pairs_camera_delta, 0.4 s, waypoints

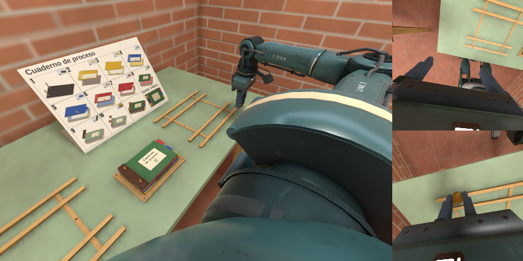R 177 -111 679, 0 73 68, -58 55 -59, 24. L -390 206 -12, 0 73 68, 59 -55 59, 110. Base. Head -54 43. Camera 465, 0 -73 -68

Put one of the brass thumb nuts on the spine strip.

R: position x=-44 y=+21 z=-23 rotation rx=-0.4 ry=-18.1 rz=-16.7 grip=-10 | L: position x=+0 y=+0 z=+0 | base forward=+0 left=+0 turn_left=+0.0
